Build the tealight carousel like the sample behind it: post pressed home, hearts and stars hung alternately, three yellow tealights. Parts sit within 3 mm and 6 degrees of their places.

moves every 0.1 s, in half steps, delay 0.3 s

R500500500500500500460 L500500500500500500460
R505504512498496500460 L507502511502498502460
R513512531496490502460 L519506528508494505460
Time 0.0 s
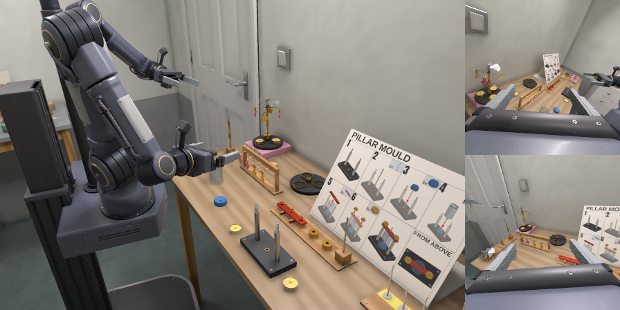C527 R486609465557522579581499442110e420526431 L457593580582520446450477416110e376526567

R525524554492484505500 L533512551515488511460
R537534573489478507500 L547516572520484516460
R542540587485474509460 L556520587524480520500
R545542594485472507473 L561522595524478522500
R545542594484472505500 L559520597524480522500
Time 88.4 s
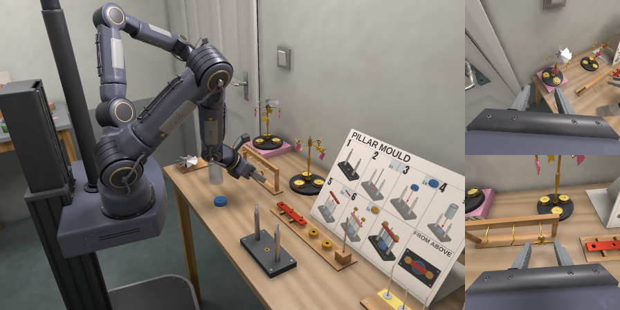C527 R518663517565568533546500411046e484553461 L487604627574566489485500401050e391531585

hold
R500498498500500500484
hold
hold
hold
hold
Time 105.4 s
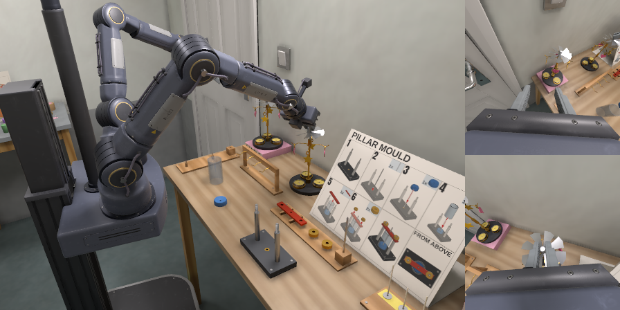C527 R562622525546568556577501436011e477545452 L487604627574566489485500401050e391531585

R498508498
hold
R498504498
hold
hold
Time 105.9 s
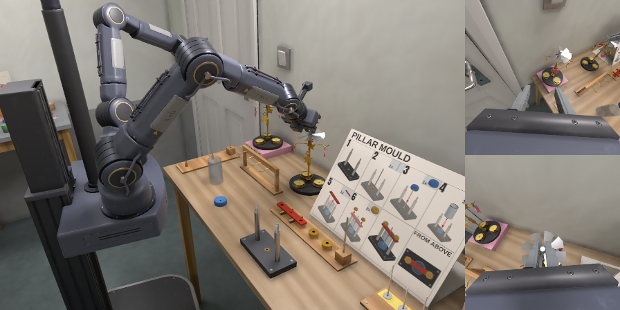C527 R562624525547568556577500436011e479547452 L486603627574566489485500401050e391531585

R498498498500500500500
hold
hold
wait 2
R500498498500500500511
hold
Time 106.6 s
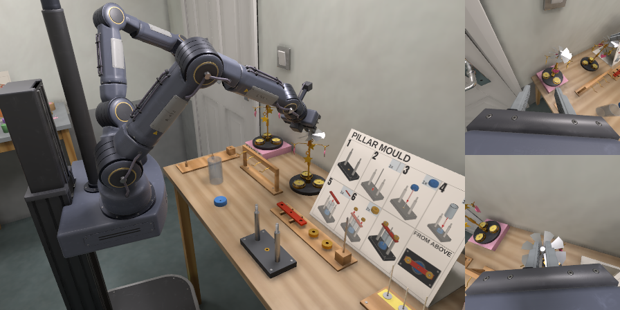C527 R562624525547568556577500436011e479547452 L487603627574566489485500401050e391531585

hold
hold
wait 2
R496494500506494495500
R494486501515486489500
R496478498523482484500
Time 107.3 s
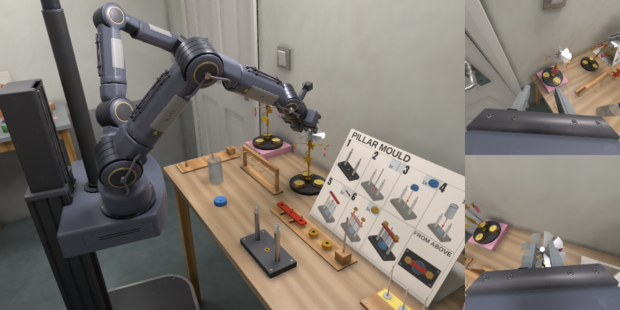C527 R563624525547568556577500436022e479547452 L487603627574566489485500401050e391531585

R498476498526480482500
R496480500528480481478
R498486498531480483500
R498490500531480485500
R496494500531480485500
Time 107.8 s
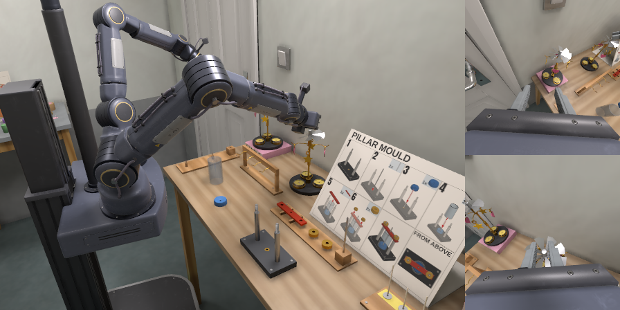C527 R562620526545552572585500447022e484554437 L486603627574566489485500401050e391531585

R496498500531480485500
R498500500531480487500
R498502500533480489500
R496504500533478491500
R496510498525484492500
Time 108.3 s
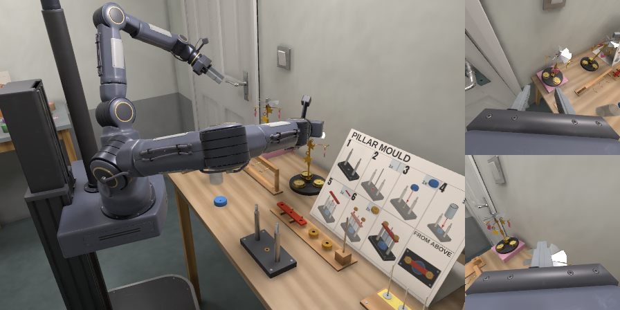C527 R562619526536524590593500463000e492583415 L487603627574566489485500401050e391531585

R498514500514492495500
R496516502
R498522500
R498528500
R500534500
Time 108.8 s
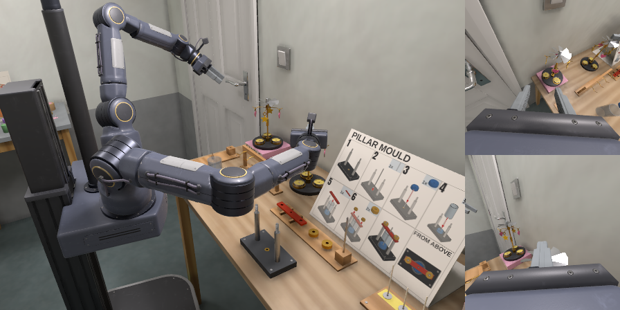C527 R562621526525502597597500475000e494609412 L487603627574566489485500401050e391531585

R500530500
hold
hold
hold
hold
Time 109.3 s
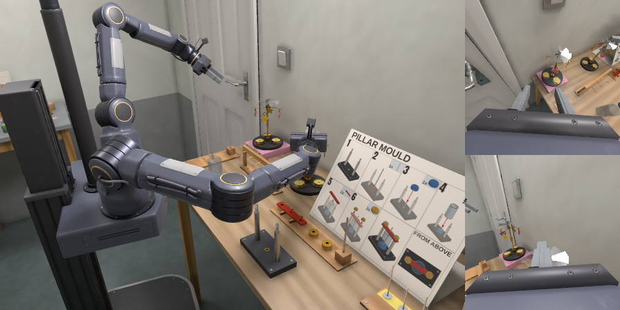C527 R562623526525500597597499475000e494613412 L486603627574566489485500401050e391531585

R498524500
R500508500
R496488498490500505500
R481468488484502505500e492434483
R459452473478502506540e477402466
R436456456470502507540e458366458
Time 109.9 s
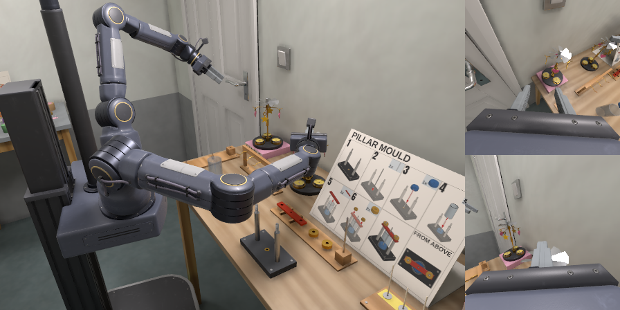C527 R562623526525500597597499475000e494613412 L486604627574566489485500401050e391531585

R423466447465504509540
R419472443463504509540
R416472441461504512540
R416470439461504512531
R416468439461502512500
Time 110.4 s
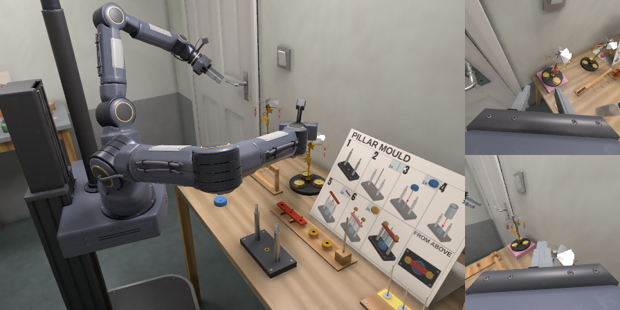C527 R550614518526522594596500473005e485585404 L486603627574566489485500401050e391531585

R416468439463502511500
R421470445465502511500
R440478457473502508500
R457482470481502508500
R478490484490500505500
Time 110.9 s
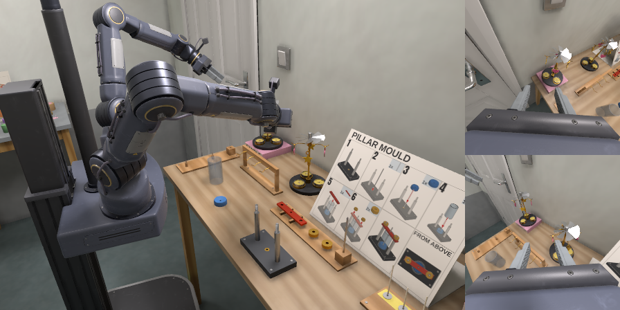C527 R529607502526555579595500469050e458546408 L487603627574566489485500401050e391531585

hold
hold
hold
hold
hold
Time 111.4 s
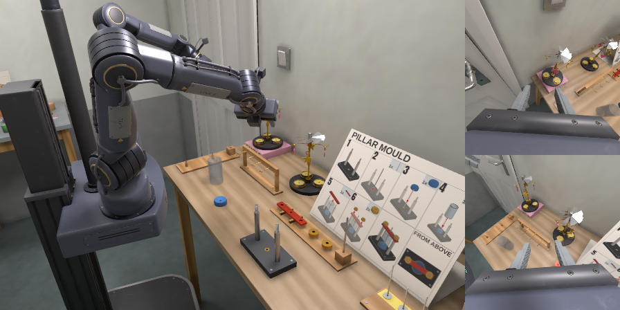C527 R519604496523568570595500468050e444535415 L487604627574566489485500401050e391531585

hold
hold
hold
hold
hold
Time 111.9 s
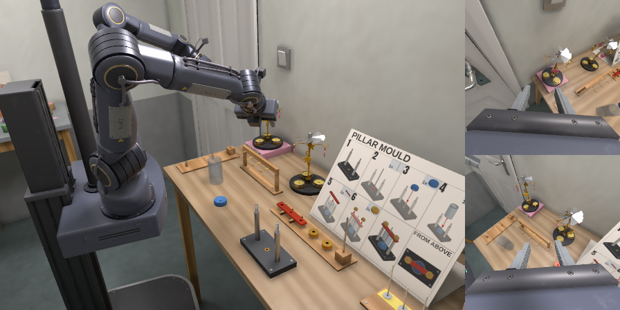C527 R519604496523568570595500468050e444535415 L487603627574566489485500401050e391531585

hold
hold
hold
hold
hold
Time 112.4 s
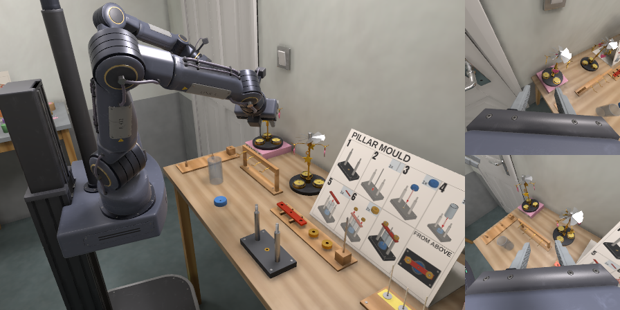C527 R519604496523568570595500468050e444535415 L487603627574566489485500401050e391531585

done
